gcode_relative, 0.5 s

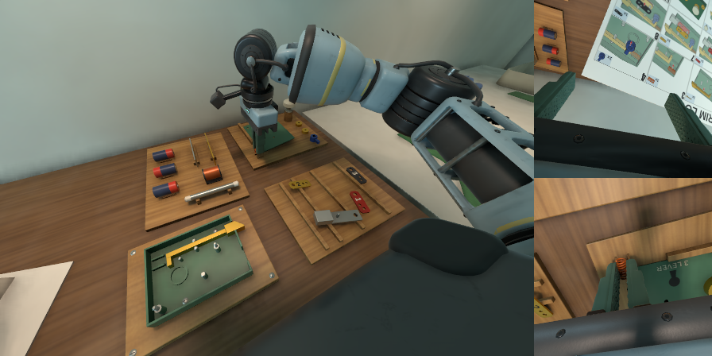R 582 -190 42, 0 2 -100, 100 -3 0, 11. L 397 300 317, 41 0 -91, 0 100 0, 110. Base. Head -27 48. Camera 228 -36 339, 60 -31 -74, -45 -89 0

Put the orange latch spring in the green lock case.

T1 G91 G1 X-46.3 Y67.0 Z41.2 A-0.4 B0.2 C0.4 S0.0
